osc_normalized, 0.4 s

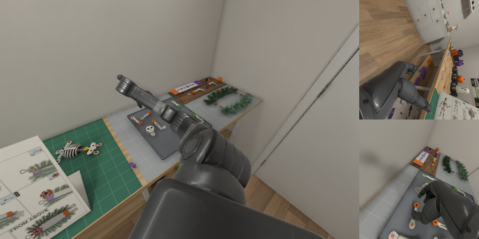R 453 -625 84, 25 -14 -96, -46 -89 1, 25, tips 15 19 124, 15 75 125, 7 44 75, -10 40 66, -22 39 60. L 404 608 102, 100 0 -6, 3 -82 57, 96, tips 15 12 123, 21 -106 124, 4 -106 125, -13 -107 122, -28 -104 102. Base. Head -69 41. Camera 32 -79 554, 25 -70 -66, -93 -36 2

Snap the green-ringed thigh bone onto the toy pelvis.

[-0.415, -0.429, 0.000, 0.018, 0.017, -0.448, 0.48, 0.000, 0.000, 0.000, 0.000, 0.000, 0.000, 0.000, 0.000, 0.000, 0.000, 0.000, 0.000, 0.000, 0.000, 0.000, -0.001, -0.002, 0.002, 0.000, 0.000, 0.000, -1.00, 0.000, 0.000, 0.000, 0.000, 0.000, 0.000, 0.000, 0.000, 0.000, 0.000, 0.000, 0.000, 0.000, 0.000, 0.000, 0.000, 0.000, 0.000, 0.000, 0.000]
